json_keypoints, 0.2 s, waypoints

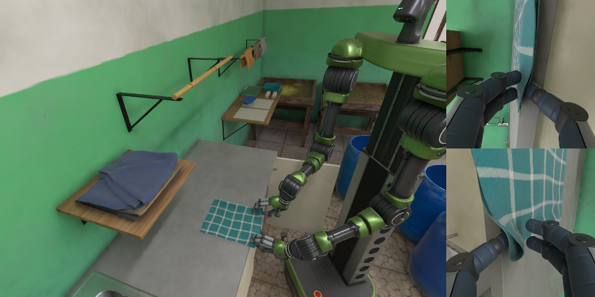R 506 -39 936, 76 -30 -57, 54 -21 82, 12, tips 0 -15 145, 12 15 146, -12 13 147. L 569 109 912, 81 -57 -9, -7 5 -100, 0, tips 0 8 146, 12 -7 148, -12 -9 148. Base. Camera 774 696 1838, -12 -82 -56, -98 18 -5
{"right": {"points": [415.1, -3.0, 1004.7, 497.8, -36.0, 922.8, 514.8, -42.6, 948.7], "thumb": [0.0, -14.8, 145.3], "index": [11.5, 14.6, 146.5], "middle": [-11.5, 13.5, 146.7]}, "left": {"points": [470.9, 178.3, 922.6, 568.0, 109.9, 902.5, 569.3, 108.8, 922.4], "thumb": [0.0, 8.2, 146.2], "index": [11.5, -7.1, 147.8], "middle": [-11.5, -9.5, 147.9]}, "base": [0.0, 0.0, 0.000]}

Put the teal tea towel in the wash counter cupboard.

{"right": {"points": [414.0, -2.0, 1002.0, 499.9, -36.3, 924.9, 510.6, -40.4, 941.2], "thumb": [0.0, -9.8, 145.3], "index": [11.5, 9.5, 146.5], "middle": [-11.5, 8.5, 146.7]}, "left": {"points": [470.8, 178.3, 921.1, 567.7, 109.9, 900.4, 569.1, 108.8, 920.3], "thumb": [0.0, -17.4, 131.3], "index": [11.5, 14.7, 136.3], "middle": [-11.5, 12.6, 137.0]}, "base": [0.0, 0.1, 0.000]}
